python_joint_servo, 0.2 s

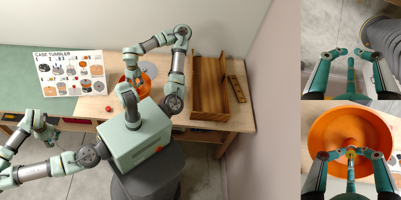R joints 121 47 -105 133 -100 99 -161, 345 -193 184, 0 0 -100, 84 55 0, 26, tips 0 -22 147, 19 10 147, -17 10 147. L joints 111 76 -100 137 -117 115 -63, 314 340 141, 0 1 -100, 8 -100 -1, 20, tips 0 18 147, 15 -9 147, -15 -9 146. Torso joints 344. Base. Camera -389 191 1238, 46 -31 -83, -58 -82 -2
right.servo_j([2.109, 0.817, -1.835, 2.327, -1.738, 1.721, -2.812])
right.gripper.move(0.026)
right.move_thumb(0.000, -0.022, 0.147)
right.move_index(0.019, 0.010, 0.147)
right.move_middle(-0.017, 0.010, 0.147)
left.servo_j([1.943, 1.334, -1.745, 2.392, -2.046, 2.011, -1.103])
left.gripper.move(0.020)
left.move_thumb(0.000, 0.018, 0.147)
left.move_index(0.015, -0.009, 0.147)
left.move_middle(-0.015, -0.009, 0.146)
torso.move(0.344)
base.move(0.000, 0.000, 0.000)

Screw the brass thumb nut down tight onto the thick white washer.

right.servo_j([2.078, 0.820, -1.805, 2.333, -1.766, 1.745, -2.284])
right.gripper.move(0.008)
right.move_thumb(0.000, -0.002, 0.137)
right.move_index(-0.004, -0.003, 0.132)
right.move_middle(0.005, -0.003, 0.132)
left.servo_j([1.944, 1.334, -1.745, 2.391, -2.046, 2.012, -1.104])
